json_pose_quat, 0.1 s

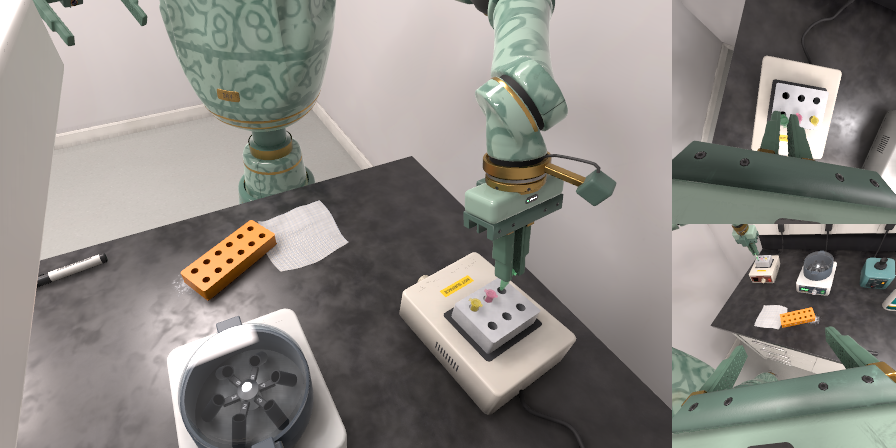R 377 -28 334, 25 75 -62, 95 -30 2, 110. L 477 635 136, 19 22 -96, 76 -64 0, 12. Camera 870 557 540, -67 -28 -69, -36 93 -2
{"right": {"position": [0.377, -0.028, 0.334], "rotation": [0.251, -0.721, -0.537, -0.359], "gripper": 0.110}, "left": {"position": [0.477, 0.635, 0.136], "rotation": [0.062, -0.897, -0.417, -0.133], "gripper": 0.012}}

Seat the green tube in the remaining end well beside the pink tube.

{"left": {"position": [0.478, 0.635, 0.130], "gripper": 0.008}}
